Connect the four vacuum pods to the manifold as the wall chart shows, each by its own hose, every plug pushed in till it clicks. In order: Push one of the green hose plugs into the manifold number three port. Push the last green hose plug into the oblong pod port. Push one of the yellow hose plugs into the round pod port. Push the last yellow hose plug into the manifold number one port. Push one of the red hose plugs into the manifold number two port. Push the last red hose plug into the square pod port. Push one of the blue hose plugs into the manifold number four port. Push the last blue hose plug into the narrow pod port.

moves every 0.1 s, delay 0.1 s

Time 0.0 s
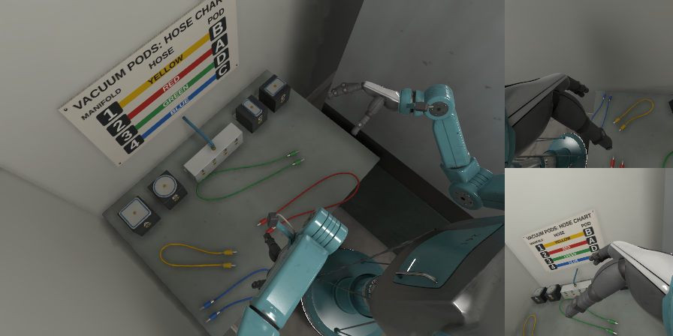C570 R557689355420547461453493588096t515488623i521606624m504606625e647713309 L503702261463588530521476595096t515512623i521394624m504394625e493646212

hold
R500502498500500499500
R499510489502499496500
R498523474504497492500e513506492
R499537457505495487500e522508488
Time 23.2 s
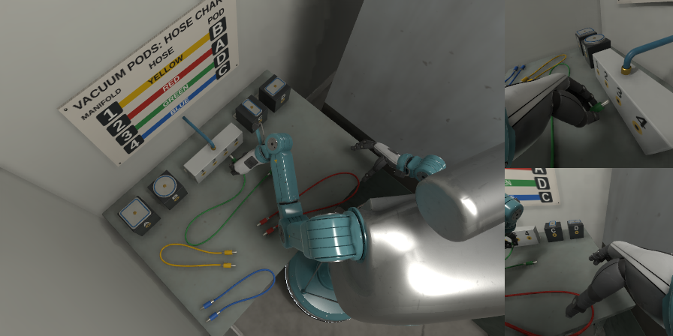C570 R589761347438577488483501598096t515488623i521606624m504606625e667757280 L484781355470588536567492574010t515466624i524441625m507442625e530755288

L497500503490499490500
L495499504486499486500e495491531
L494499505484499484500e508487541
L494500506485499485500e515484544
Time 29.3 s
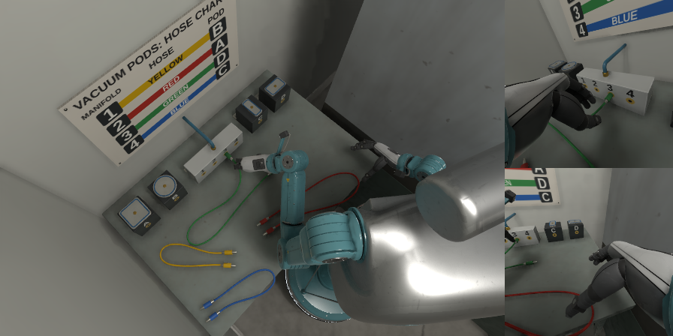C570 R589761347438577488483501598096t515488623i521606624m504606625e667757280 L494769352481590539597512520025t515473625i524433626m507433625e529757272

L516502493494529509500e476490462
L516502493496529510500e473487462
L516502493498529510500e470483462
L516502492499529511500e468478464
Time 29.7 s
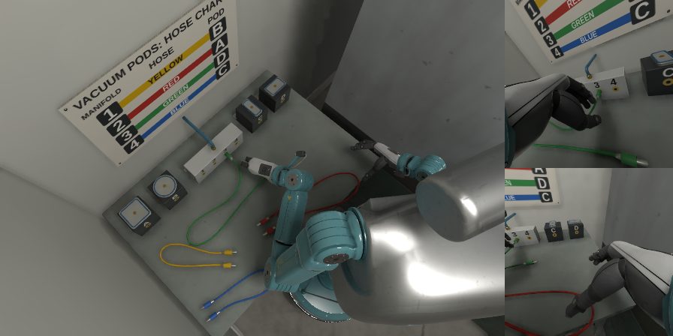C570 R589761347438577488483501598096t515488623i521606624m504606625e667757280 L501769348484591539594527477025t515473625i524433626m507433625e518753256

L517503492500528511500
L518505491501526509500
L521508490501520507500
L524512489501513504500
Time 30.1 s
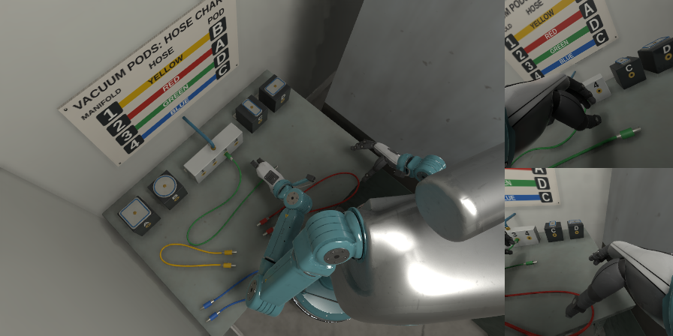C570 R589761347438577488483501598096t515488623i521606624m504606625e667757280 L508771345487588545573539444025t515473625i524433626m507433625e506743242

L521513491501506502500
L515510493
L508506497500501500500
hold
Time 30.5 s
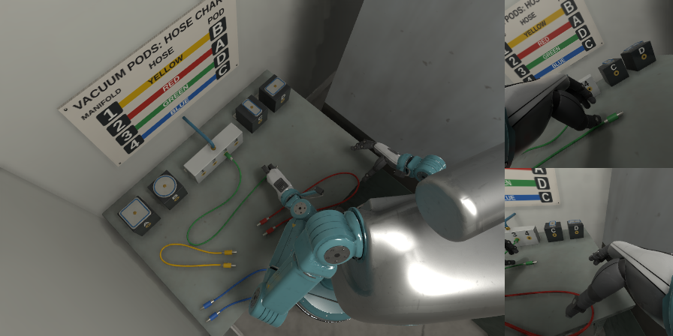C570 R589761347438577488483501598096t515488623i521606624m504606625e667757280 L516776341488588547566542438025t515473625i524433626m507433625e508741237

L500500500
hold
hold
L498504505493499498500e494504513
L496508510486499495500e491509527
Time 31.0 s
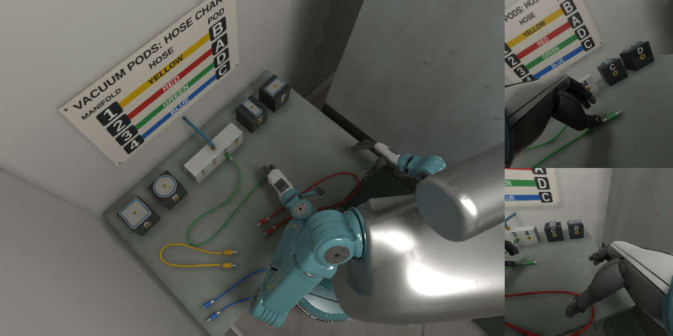C570 R589761347438577488483501598096t515488623i521606624m504606625e667757280 L517776341489588546566541437025t515473625i524433626m507433625e508741236

L495512516479499493500e490514540
L495514518475499492500e492515550
L495516517476500492500
L497517513480500493500
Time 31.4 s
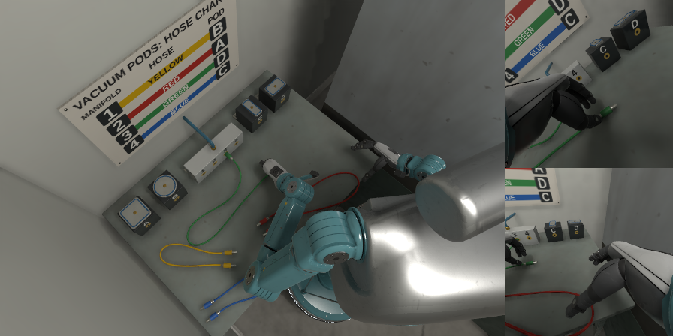C570 R589761347438577488483501599096t515488623i521606624m504606625e667757280 L515782347497599517570514430025t515473625i524433626m507433625e505746252

L499518507489500496500
L500516503496500498500
L500512500
L500507500t500497500i500503500m500503500
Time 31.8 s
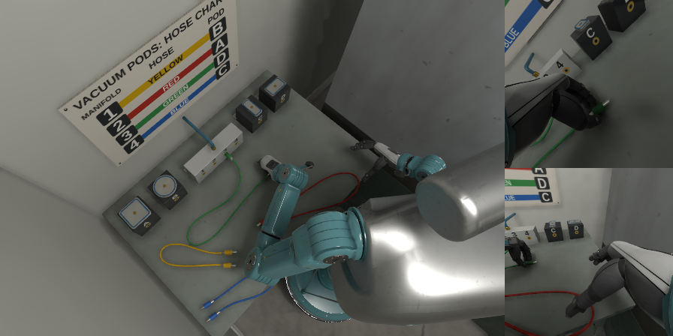C570 R589761347438577488483501598096t515488623i521606624m504606625e667757280 L514789349503600502570499429025t515473625i524433626m507433625e505748262

L500504500t500495500i500506500m500505500
Lt500495500m500505500
Lt500495500i500506500m500505500
Lt500495500i500506500m500505500
